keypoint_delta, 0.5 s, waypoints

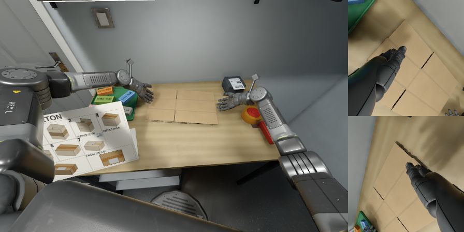R 228 507 533, -93 17 32, 30 85 43, 30, tips 55 104 74, 27 144 96, 5 153 102, -17 145 97, -40 123 85. L -87 501 568, 95 32 4, 30 -82 -48, 30, tips 55 -104 74, 27 -144 97, 4 -154 101, -17 -145 98, -40 -123 85. Base. Head 14 52. Camera 644, 0 79 62, 100 0 0

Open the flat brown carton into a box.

R472491504499497499502503504t501500500i500500500m501499501r500500500l500500500 L594474479474562449468549476t500500500i500500500m500500500r500500500l500500500 B500500500
